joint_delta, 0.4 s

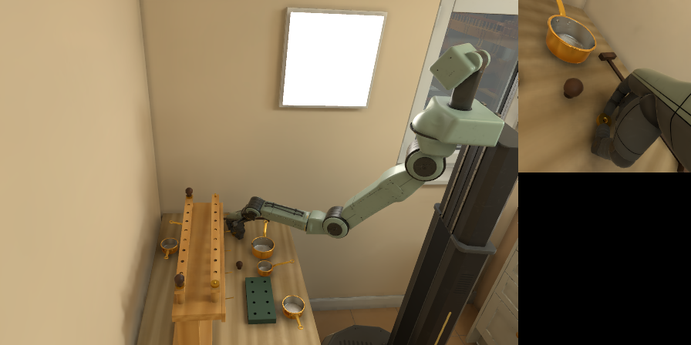R joints 19 29 61 -22 -59 38, 714 -268 -3, 0 0 -100, 63 -77 0, 8, tips 23 36 128, 24 74 130, 8 53 84, -13 49 75. Torso joints 667. Base. Camera 571 1096 1147, 3 -86 -51, -100 -7 5

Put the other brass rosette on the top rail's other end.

R500497538507467485492t501511496i502489496m500500495r500501496 B500500500
